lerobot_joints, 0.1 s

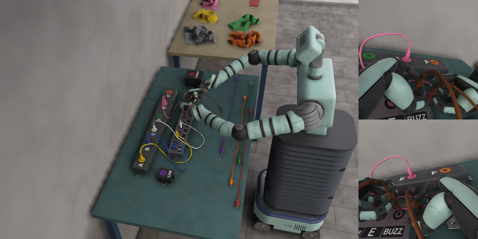R joints 75 38 -77 66 40 -14 122, 703 -39 906, 21 83 -51, 97 -26 -2, 3, tips 14 28 90, 17 48 92, 6 38 52. L joints 75 30 -66 56 96 -19 59, 702 -12 929, 6 -87 -49, -100 -9 3, 3, tips 14 -28 90, 17 -48 92, 6 -38 52. Torso joints 229. Base. Camera 310 1481 2275, 21 -69 -69, -97 -24 -5
{"right_j1.pos": 75.3, "right_j2.pos": 38.0, "right_j3.pos": -76.7, "right_j4.pos": 65.6, "right_j5.pos": 40.4, "right_j6.pos": -13.8, "right_j7.pos": 122.0, "right_grip.pos": 4, "right_thumb_x.pos": 13.5, "right_thumb_y.pos": 27.5, "right_thumb_z.pos": 90.1, "right_index_x.pos": 17.1, "right_index_y.pos": 48.0, "right_index_z.pos": 92.5, "right_middle_x.pos": 5.6, "right_middle_y.pos": 38.5, "right_middle_z.pos": 52.0, "left_j1.pos": 75.0, "left_j2.pos": 30.3, "left_j3.pos": -66.1, "left_j4.pos": 56.2, "left_j5.pos": 96.3, "left_j6.pos": -18.5, "left_j7.pos": 58.7, "left_grip.pos": 4, "left_thumb_x.pos": 14.1, "left_thumb_y.pos": -27.5, "left_thumb_z.pos": 90.1, "left_index_x.pos": 17.0, "left_index_y.pos": -48.1, "left_index_z.pos": 92.2, "left_middle_x.pos": 5.7, "left_middle_y.pos": -38.0, "left_middle_z.pos": 52.4, "t1.pos": 229.5, "forward.pos": 0.0, "left.pos": 0.0, "turn_left.pos": 0.0}

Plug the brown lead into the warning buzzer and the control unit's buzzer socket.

{"right_j1.pos": 78.4, "right_j2.pos": 35.9, "right_j3.pos": -81.4, "right_j4.pos": 60.1, "right_j5.pos": 43.6, "right_j6.pos": -9.6, "right_j7.pos": 120.5, "right_grip.pos": 0, "right_thumb_x.pos": 15.9, "right_thumb_y.pos": 36.2, "right_thumb_z.pos": 86.6, "right_index_x.pos": 17.4, "right_index_y.pos": 39.0, "right_index_z.pos": 87.0, "right_middle_x.pos": 5.7, "right_middle_y.pos": 38.5, "right_middle_z.pos": 51.9, "left_j1.pos": 74.9, "left_j2.pos": 30.3, "left_j3.pos": -65.9, "left_j4.pos": 56.2, "left_j5.pos": 96.6, "left_j6.pos": -18.5, "left_j7.pos": 58.5, "left_grip.pos": 0, "left_thumb_x.pos": 16.0, "left_thumb_y.pos": -36.2, "left_thumb_z.pos": 86.7, "left_index_x.pos": 17.4, "left_index_y.pos": -39.1, "left_index_z.pos": 87.0, "left_middle_x.pos": 5.6, "left_middle_y.pos": -38.1, "left_middle_z.pos": 52.2, "t1.pos": 229.5, "forward.pos": 0.0, "left.pos": -0.1, "turn_left.pos": 0.0}
